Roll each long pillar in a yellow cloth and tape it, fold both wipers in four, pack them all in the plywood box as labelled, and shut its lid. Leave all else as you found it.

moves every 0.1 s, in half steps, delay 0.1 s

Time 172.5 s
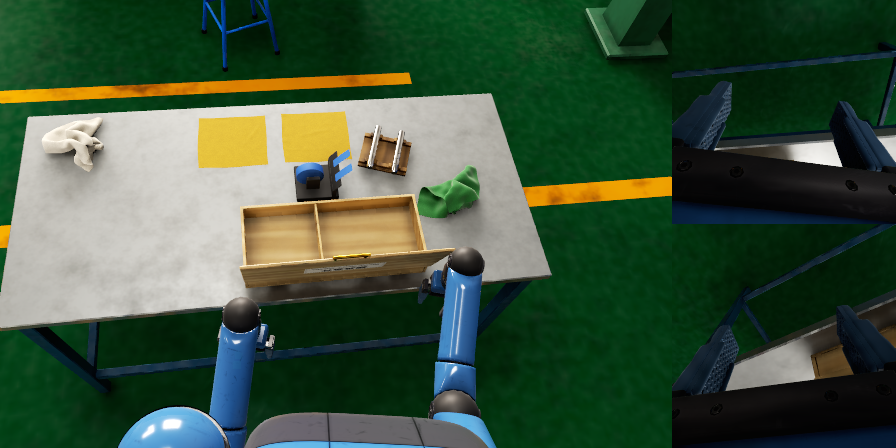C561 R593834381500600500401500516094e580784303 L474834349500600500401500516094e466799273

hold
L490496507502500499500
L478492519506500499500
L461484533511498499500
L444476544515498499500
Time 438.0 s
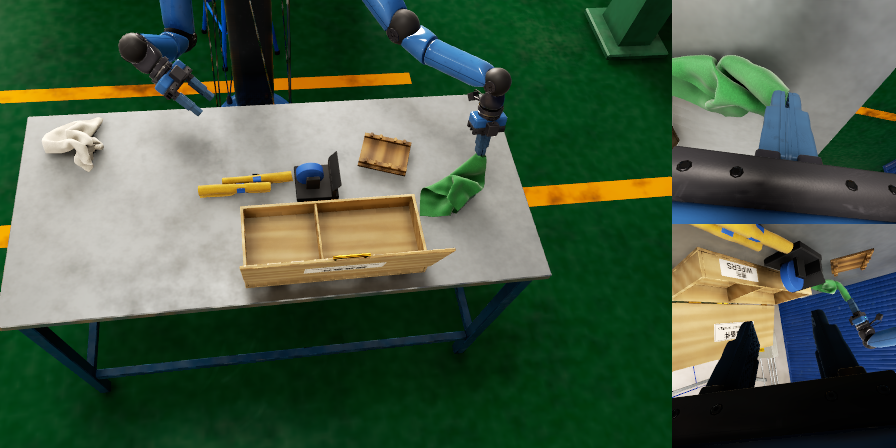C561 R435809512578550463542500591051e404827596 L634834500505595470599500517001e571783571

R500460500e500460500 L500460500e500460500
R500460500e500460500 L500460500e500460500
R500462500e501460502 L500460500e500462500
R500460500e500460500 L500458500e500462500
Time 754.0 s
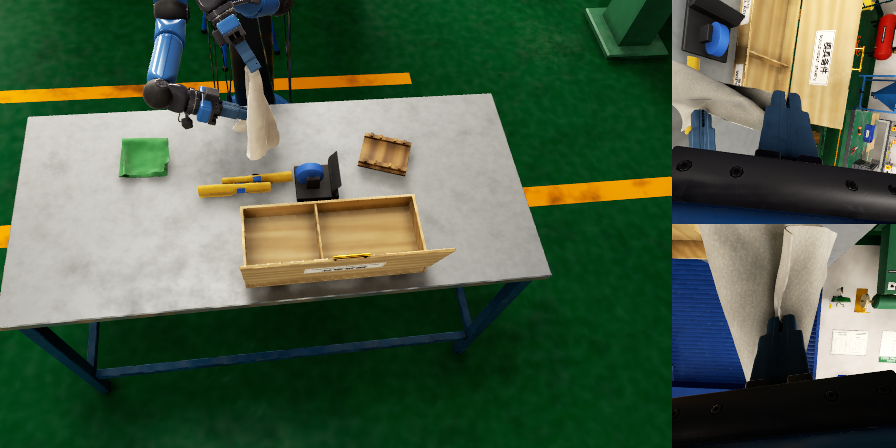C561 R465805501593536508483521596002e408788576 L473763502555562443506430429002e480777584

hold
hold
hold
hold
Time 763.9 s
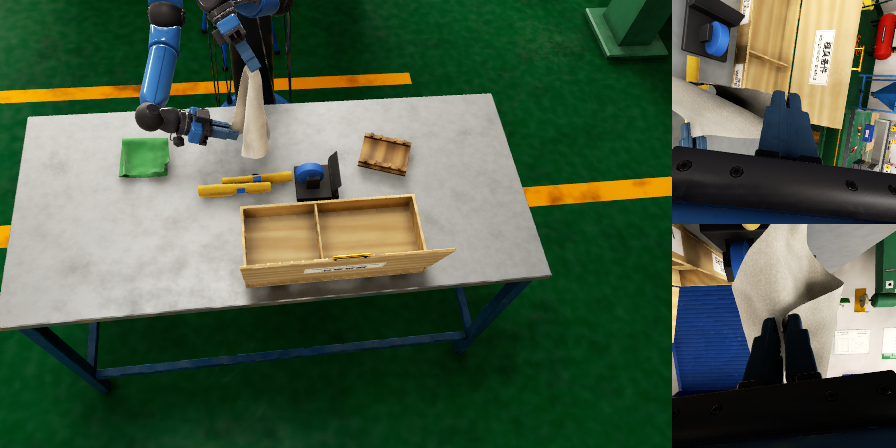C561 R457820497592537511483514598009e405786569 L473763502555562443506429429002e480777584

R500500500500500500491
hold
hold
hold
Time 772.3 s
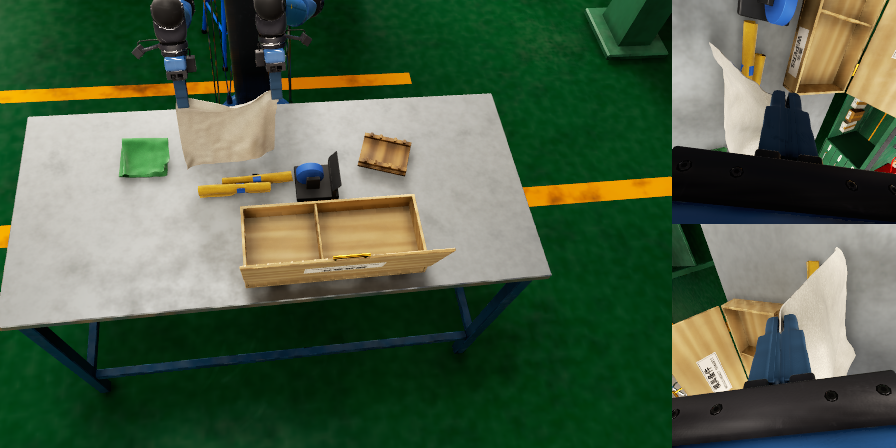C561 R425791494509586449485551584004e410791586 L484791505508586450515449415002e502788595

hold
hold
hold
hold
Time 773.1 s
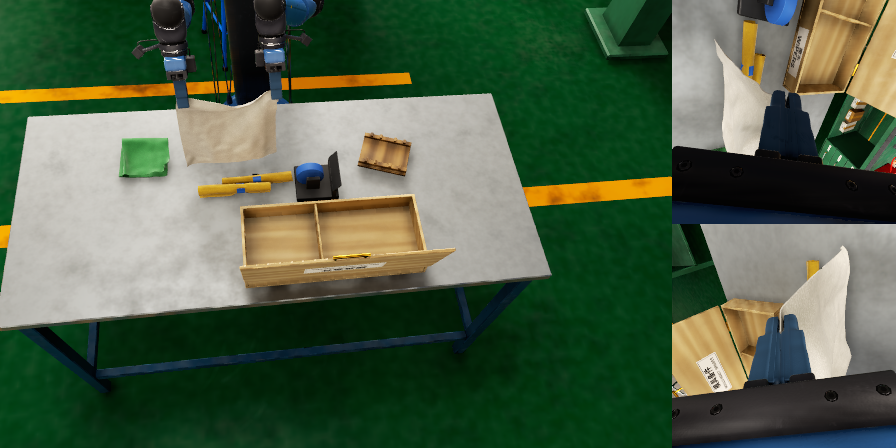C561 R425791494509586449485551584004e410791585 L484791505508586450515449415002e502788595

hold
hold
hold
hold
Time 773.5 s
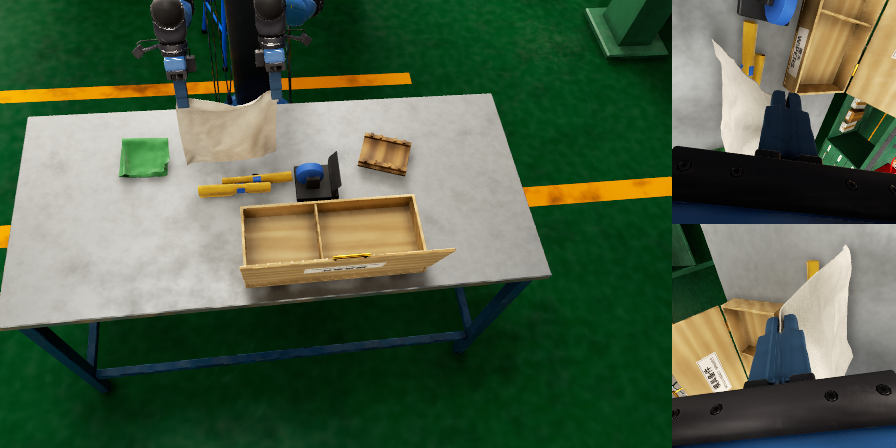C561 R425791494509586449485551584004e410791585 L484791505508586450515449415002e502788595

hold
hold
hold
hold
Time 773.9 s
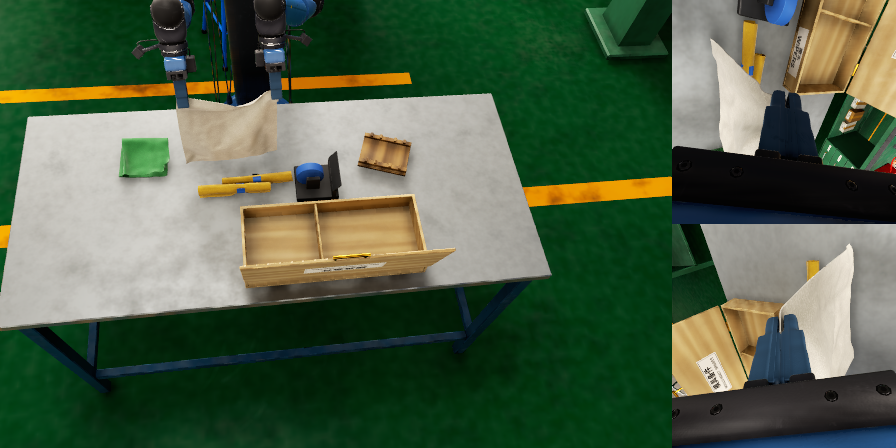C561 R425791494509586449485551584004e410791586 L484791505508586450515449415002e502788595

hold
hold
hold
hold
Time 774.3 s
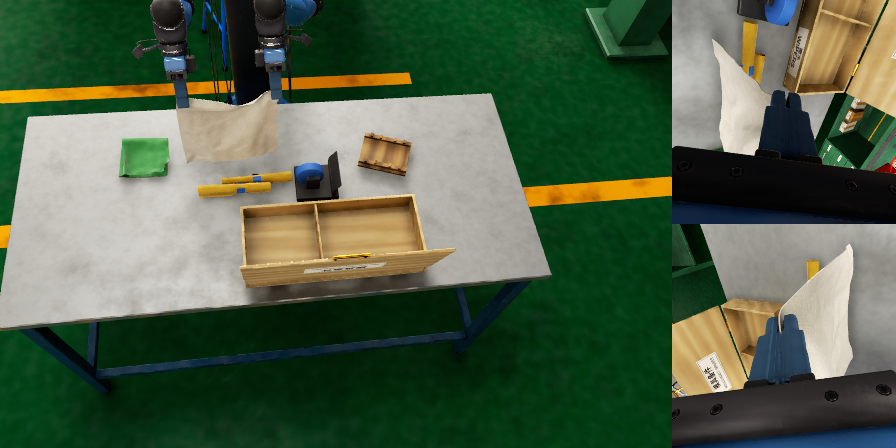C561 R425791494509586449485551584004e410791586 L484791505508586450515449415002e502788595

hold
hold
hold
hold
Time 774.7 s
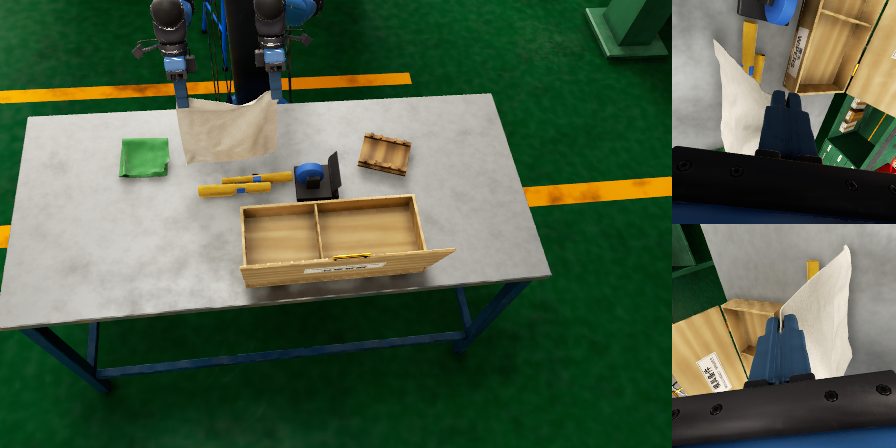C561 R425791494509586449485551584004e410791586 L484791505508586450515449415002e502788595

hold
hold
hold
hold
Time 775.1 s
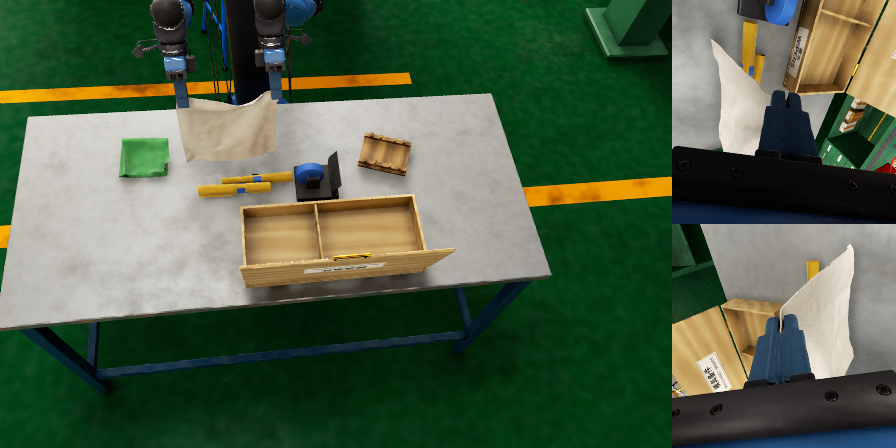C561 R425791494509586449485551584004e410791586 L484791505508586450515449415002e502788595

hold
hold
hold
hold
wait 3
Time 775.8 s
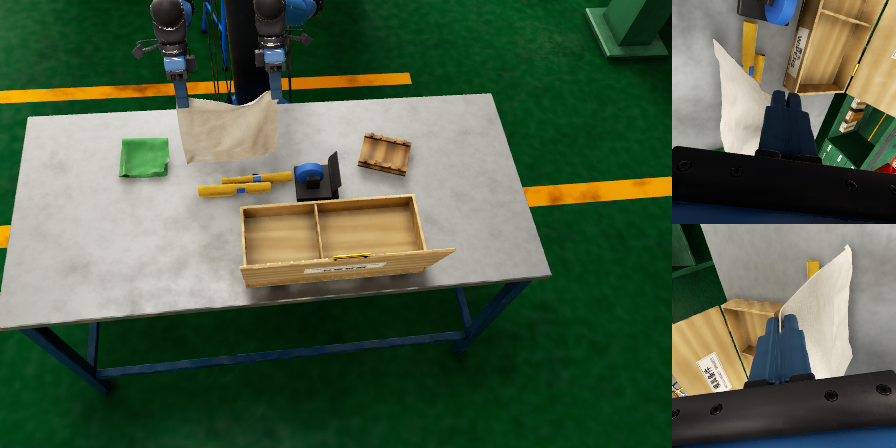C561 R425791494509586449485551584004e410791586 L484791505508586450515449415002e502788595

hold
hold
hold
hold
R500502496 L503502494
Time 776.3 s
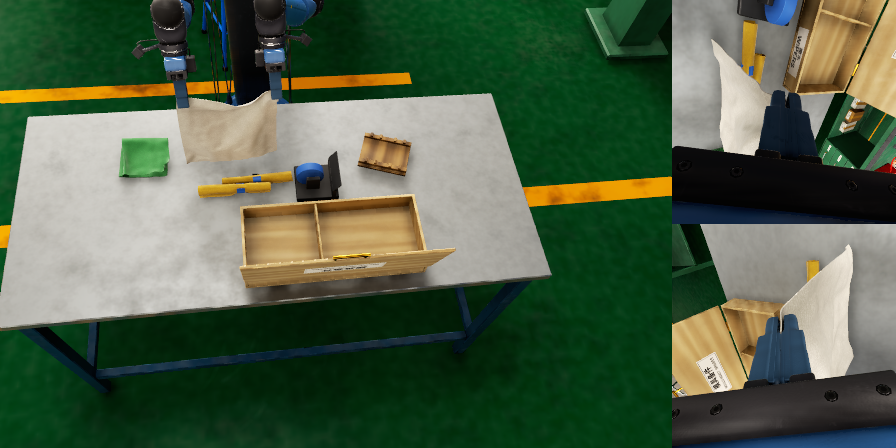C561 R425791494509586449485551584004e410791586 L484791505508586450515449415002e502788595

R500506487503500501500 L504506486
R498510480 L506510481503500501500
R496514480503502501500 L507514480
R498514483503502501500 L507514483503500501500
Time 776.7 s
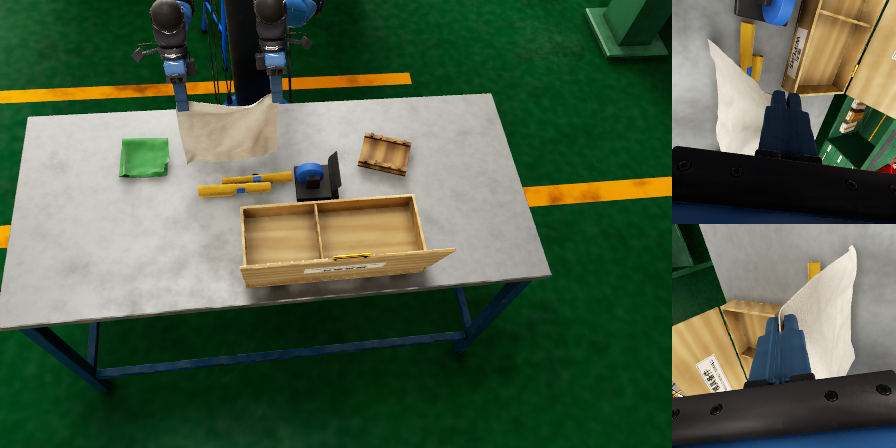C561 R425793491509587451485550585004e410790583 L485793502508587450515450415002e502787593

R498512488504500500500 L505514488503500501500
R498512496504500500500 L503514496504500500500
R497514506503500501500 L500514504505500502500
R498514513503500501500 L498512513505500502500
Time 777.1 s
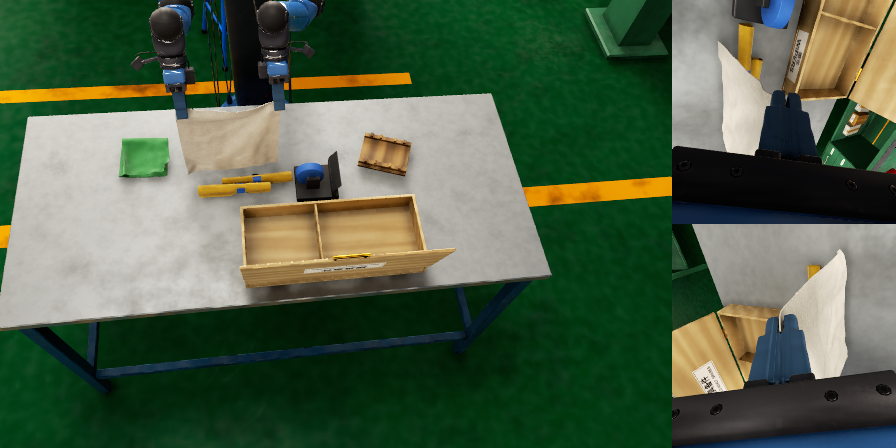C561 R425796489508588453485547587004e410790582 L486796499508588453515452413002e503787592

R497514515505500502500 L497514515504500500500
R498514517505500502500 L498514517504500500500
R498514517504500500500 L496514518505500502500
R496514518504500500500 L496516518505500502500
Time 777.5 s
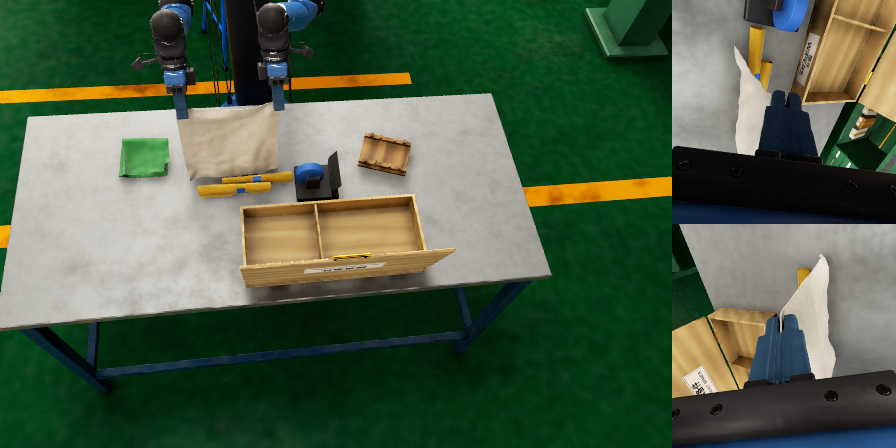C561 R424799492507590456485544588004e410790585 L486799503507590456515455412002e503787594

R497516520 L497516520
R498518522503500501500 L496518522503500501500
R496518522505500502500 L495518525504500500500
R495518525 L495518525505500502500
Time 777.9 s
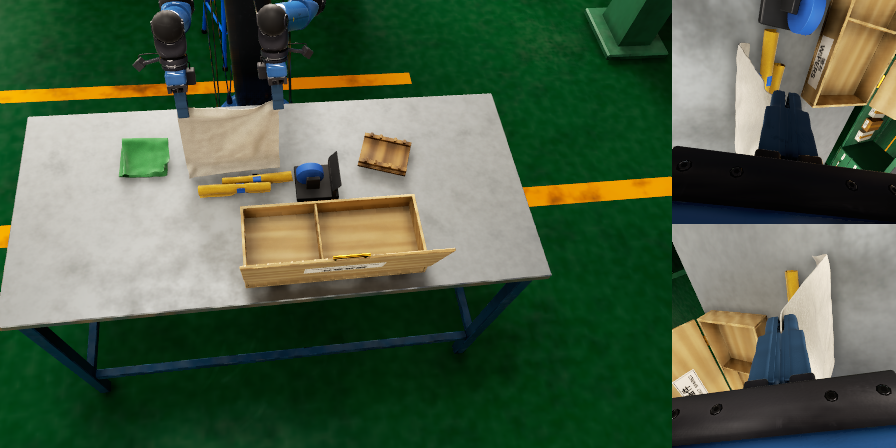C561 R423803497507591459485542590004e409791589 L485803507507591458515458411002e504789598

R495520525504500500500 L497520524505500502500
R495522525505500502500 L495522525505500502500
R496522527505500502500 L495524528505500502500
R496526530507500501500 L496526530507500501500
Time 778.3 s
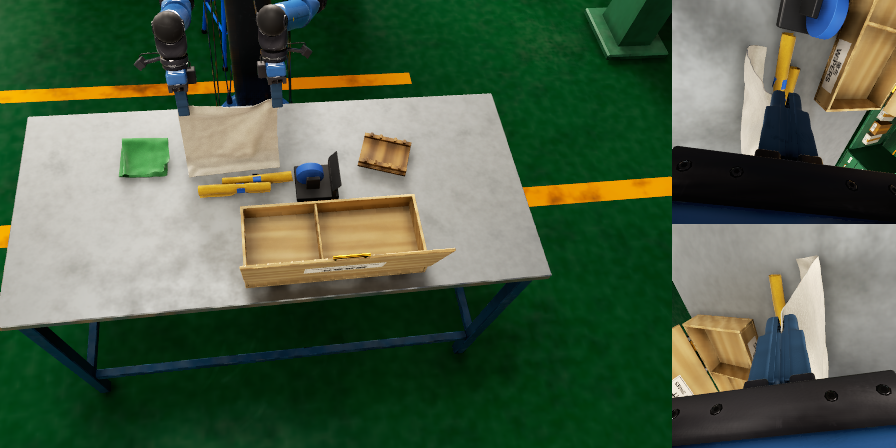C561 R422808502506592462484538591004e408792594 L484808513506592462516462409002e505790603

R496524530507500501500 L496524530507500501500
R495520525 L495520525505500502500
R496514518503500501500 L496514518504500500500
R499508510
